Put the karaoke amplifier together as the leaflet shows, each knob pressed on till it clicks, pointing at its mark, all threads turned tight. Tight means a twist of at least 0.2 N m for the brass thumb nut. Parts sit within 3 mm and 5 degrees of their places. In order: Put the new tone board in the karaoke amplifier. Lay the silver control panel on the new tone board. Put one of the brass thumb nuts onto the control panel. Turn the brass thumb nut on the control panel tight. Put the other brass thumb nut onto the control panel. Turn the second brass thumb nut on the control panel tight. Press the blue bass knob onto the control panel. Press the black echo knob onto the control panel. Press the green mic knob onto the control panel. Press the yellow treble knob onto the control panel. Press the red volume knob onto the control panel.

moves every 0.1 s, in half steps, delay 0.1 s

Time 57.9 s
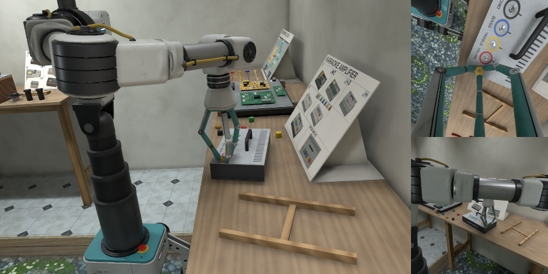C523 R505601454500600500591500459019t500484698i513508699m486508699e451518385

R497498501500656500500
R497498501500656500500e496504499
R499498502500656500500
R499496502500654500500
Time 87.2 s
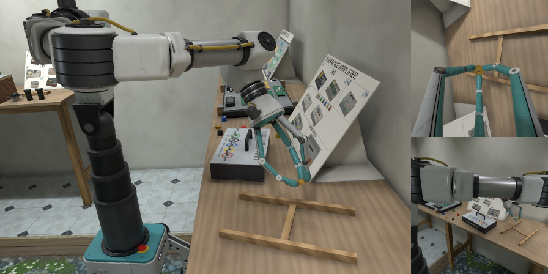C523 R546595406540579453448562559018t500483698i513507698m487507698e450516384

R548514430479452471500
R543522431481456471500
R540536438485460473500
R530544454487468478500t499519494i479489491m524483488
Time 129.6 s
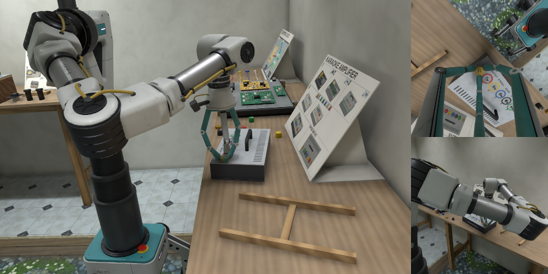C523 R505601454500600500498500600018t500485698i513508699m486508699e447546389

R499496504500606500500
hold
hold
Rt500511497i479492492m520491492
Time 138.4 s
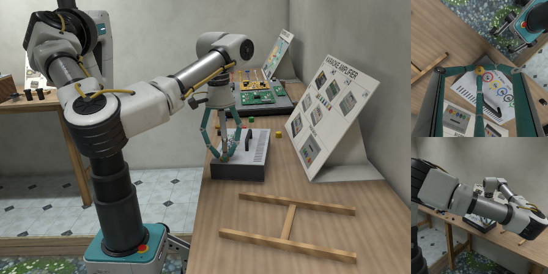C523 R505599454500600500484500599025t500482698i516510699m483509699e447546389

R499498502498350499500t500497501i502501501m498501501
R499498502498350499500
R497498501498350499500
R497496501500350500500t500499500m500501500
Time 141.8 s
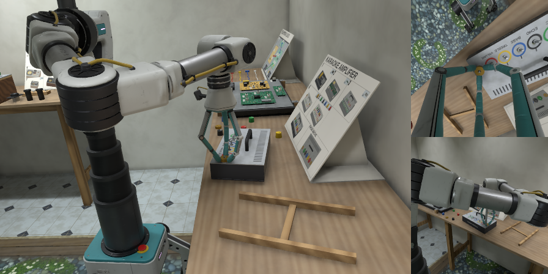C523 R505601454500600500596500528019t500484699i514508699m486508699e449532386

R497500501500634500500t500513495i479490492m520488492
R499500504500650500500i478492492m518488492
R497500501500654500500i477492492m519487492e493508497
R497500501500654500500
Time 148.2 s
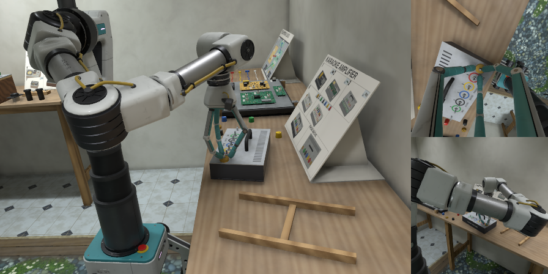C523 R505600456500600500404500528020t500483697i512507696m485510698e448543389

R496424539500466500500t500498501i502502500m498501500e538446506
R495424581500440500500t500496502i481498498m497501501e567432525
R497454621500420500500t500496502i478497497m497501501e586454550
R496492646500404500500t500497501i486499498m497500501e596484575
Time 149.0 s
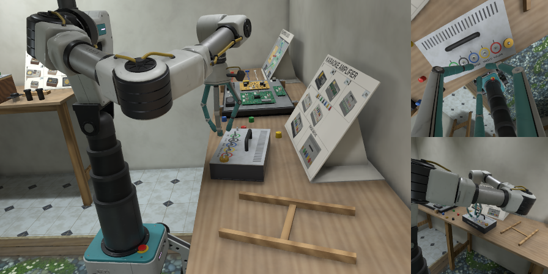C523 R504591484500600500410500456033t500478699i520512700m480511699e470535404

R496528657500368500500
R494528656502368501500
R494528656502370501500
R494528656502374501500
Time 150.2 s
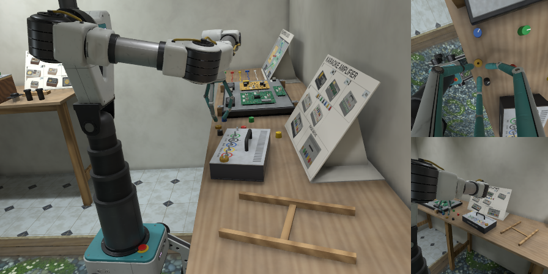C523 R503606554499600499566500424033t500477699i520512700m480511699e493536466

hold
R499504502501498498500
hold
hold
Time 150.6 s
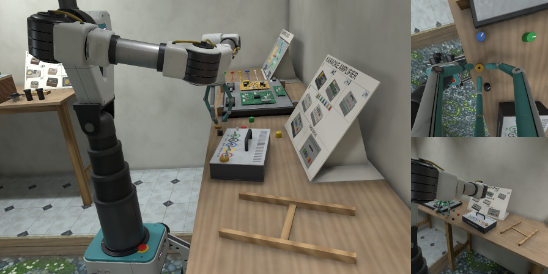C523 R503609555500600500568500427033t500477699i520512700m480511699e493537467

R497498501500500500500
hold
hold
R498514499
R496530499
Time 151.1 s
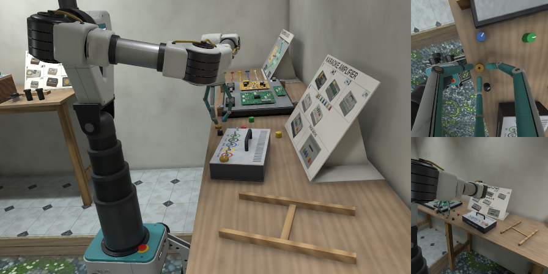C523 R503609555500600500569500427033t500477699i520512700m480511699e493537467

R497538497
R498534499
hold
R497510501
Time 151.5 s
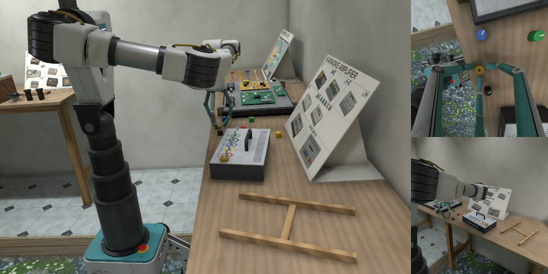C523 R502615555500600500569500427033t500477699i520512700m480511699e492539466

hold
hold
Rt500504500i496497500m504498500
hold
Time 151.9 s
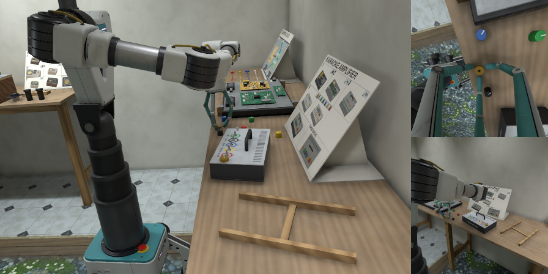C523 R502615555500600500569500427033t500477699i520512700m480511699e492540466

Rt500504500m504498500
R497502503t500499500i499500500m500500501
Rt500508498i489494497m510494497
Rt500518494i477487491m522487491
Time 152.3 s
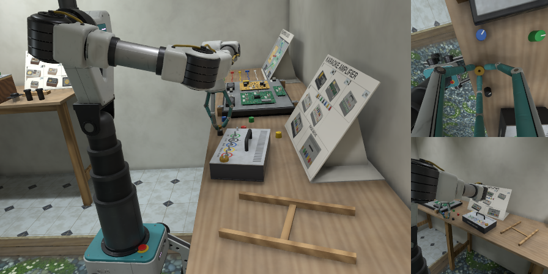C523 R503615555500600500569500427026t500481699i517510699m484509699e492540466

Rt500527489i467480483m533480483
Rt500519493i475485489m524486489
R498488499500498500500t500517494i477485490m522487490
R499468497500494500500t500518494m523487490
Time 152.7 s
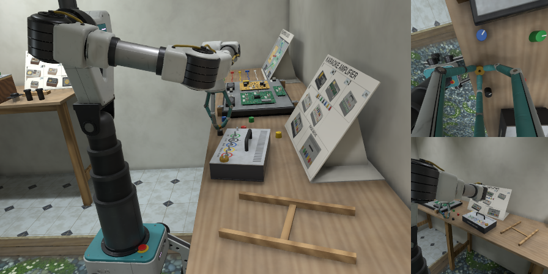C523 R502616555500600500569500427018t500485698i514509698m488507698e492540466

R507442481500474500500i476484489
R516424453500446500500
R529424419499414502500e506452421
R537434392499390502500
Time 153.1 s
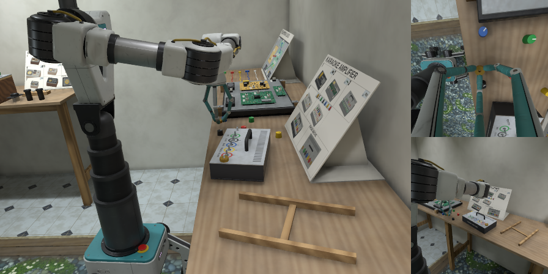C523 R504607550500600500581500441018t500485698i514509698m488508698e493536463

R540448378499374502500
R540454376500368500500
R541458374500368500500
R542458373498372499500t500517494i477483489m523487490
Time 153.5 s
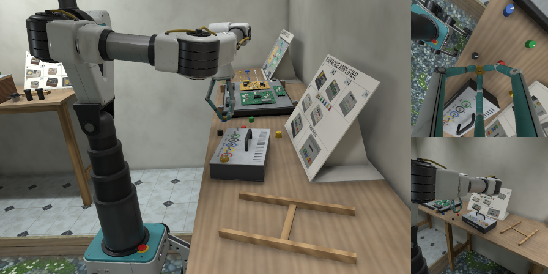C523 R511598531500600501600500507018t500485698i514509698m488508698e492528446

R538466384497390501500
R531484407497418501500
R521500439497448501500
R512514468498472499500
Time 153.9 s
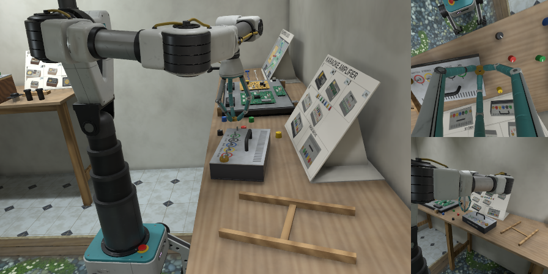C523 R517594512500600500579500561018t500485698i514509698m488508698e488522429

R504514489498486499500
hold
hold
hold
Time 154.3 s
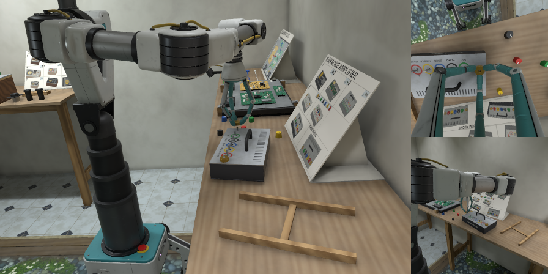C523 R518596509500600500573500568018t500485698i514508698m488508698e487523426

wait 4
R499508502
R499518502
R497526501
R497524503500508500500
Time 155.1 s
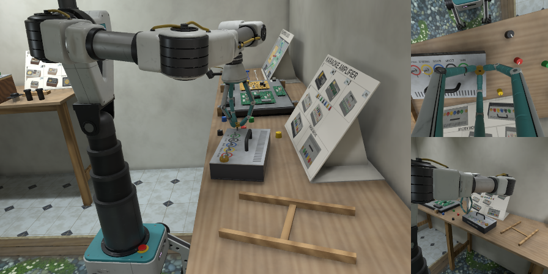C523 R518598509500600500573500568018t500485698i514508698m488508698e487523426

R497516501500550500500
R497508501500596500500
R497502501500632500500
R495500502500648500500i475483488
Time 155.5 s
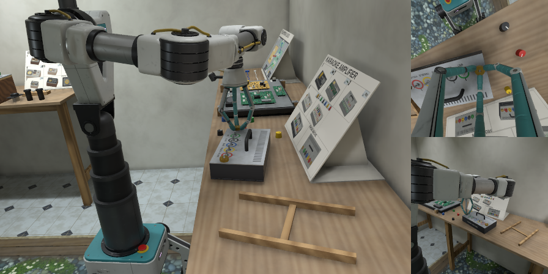C523 R518600509500600500591500542018t500485698i514508698m488508698e486526426

R495500502500652500500
R495500502500654500500i476484489
R497500503500654500500
R497500503500654500500
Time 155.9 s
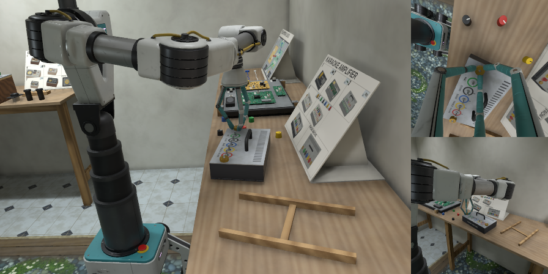C523 R518601509500600500591500459018t500485698i515508698m488509698e486528426

R497500503500654500500
R497500503500654500500
R499500504498654499500i475485489m521485490e495528502
R499500504498654499500
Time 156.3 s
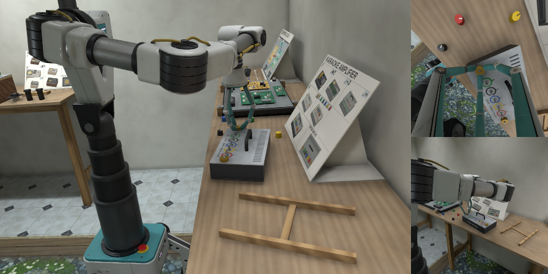C523 R518601509500600501526501404018t500484698i515508698m489508698e485531426

R499500504498654499500i473486488
R499500502500654500500
R499500502500652500500t501519494i473485488
R499500502500652500500
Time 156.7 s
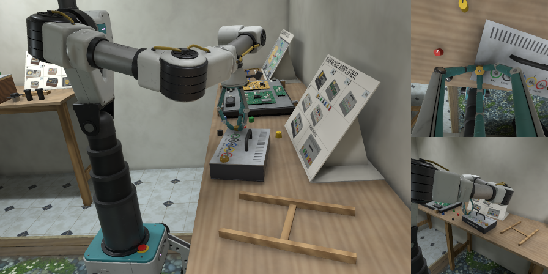C523 R518601509500600500443500418018t500484698i514508698m488507698e485535427

R499500502498654499500
R499500502498654499500
R499500502498654499500t501518494i476485489
R500500500500654500500t501518494m521487491
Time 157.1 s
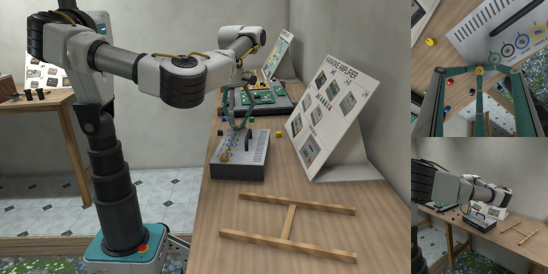C523 R518601510500600500400500491018t500484698i514508698m488507698e484539428

R498500499500654500500e496508499
R498500499500654500500
R498500499498654499500e496504499
R498500499498654499500e500496496
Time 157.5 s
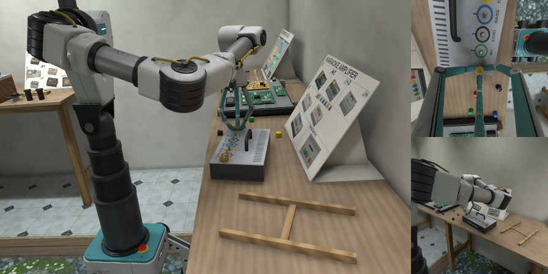C523 R518601510500600500429500571018t500484698i514508698m488507698e483541429

R498500499500654500500t501517494i478485490m521488491
R498500499500646500500t501517494
R496500499500604500500t501517494
R496500500500558500500t501517494
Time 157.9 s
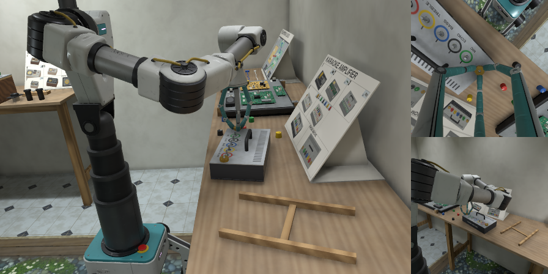C523 R519601509500600500507500600018t500484698i514508698m488508698e483542429

Rt501517494i476485489m521486490
hold
hold
hold
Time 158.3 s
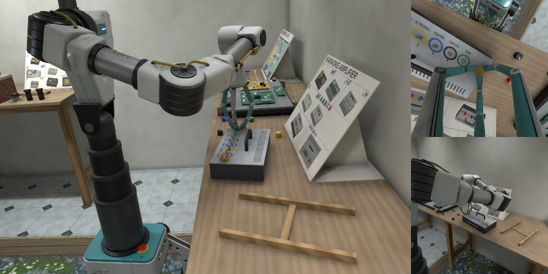C523 R519601509500600500523500597018t500484698i514508698m487508698e483544429

R497496501t500509497i488492495m512493495
R497492501499490502500t500501500i500500501m501500500
R496488500499450502500t500499500i501500500m499500500
R495486502500402500500t500498500i501500500m499500500
R497488503500366500500t500498499i501500499m500500499
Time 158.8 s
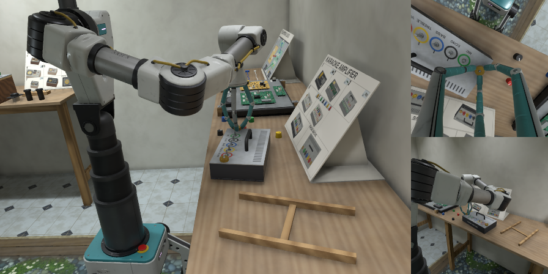C523 R518600509499600500517500599022t500483698i515510699m485509699e483543429

R497492503500350500500t500498500
R499496502500346500500t500501500
R499498502500346500500t500501500
R499498502500346500500
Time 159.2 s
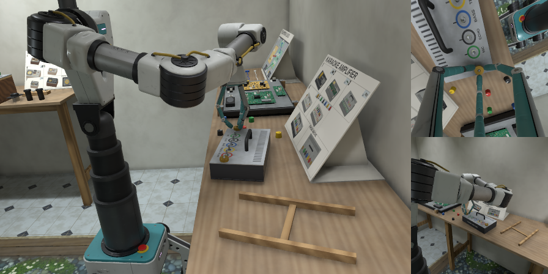C523 R518599509499600500441500581024t500481698i516510698m485509698e484538428

R497498501500346500500t500499500i501500500m499501500
R499498502500346500500t500498501i502501501m497502501
R497498501500346500500
R499498502500346500500t500498501i502501501
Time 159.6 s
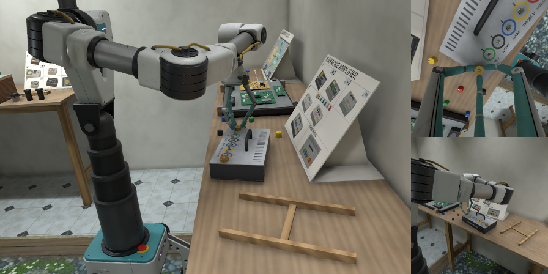C523 R518599509499600500400499506025t500481698i517510698m484510698e485534427

R499498504500346500500t500498501m498501501
R499498504500346500500
R497498501500344500500i501500500
R497498501500344500500t500499500
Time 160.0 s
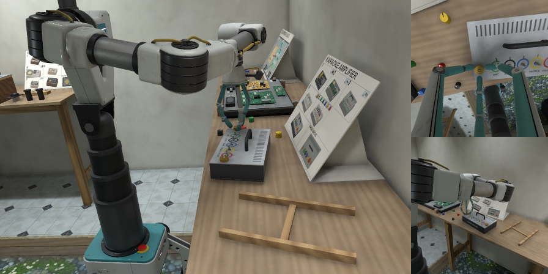C523 R518599509500600500431499427030t500479699i518511699m481511700e486531427

R497498501502346501500
R497498503500346500500
R499496502500346500500
R499498502500346500500
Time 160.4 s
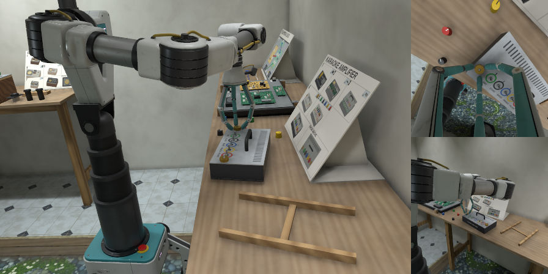C523 R518599509500600500513500401031t500478699i519511699m481511700e486528426

R499498502499346502500
R499498502499346502500
R499498502500344500500
R497498503500344500500
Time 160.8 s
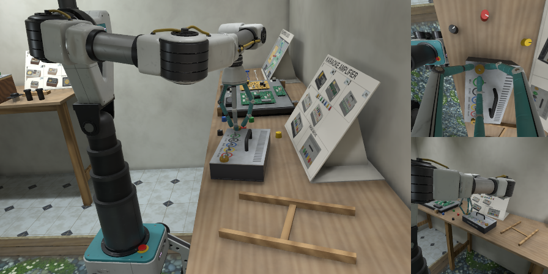C523 R518599509500600500584500446031t500478699i519511699m481511700e486525426

R497498503500346500500
R497500501500346500500
R499504502499354502500
R499504502500394500500
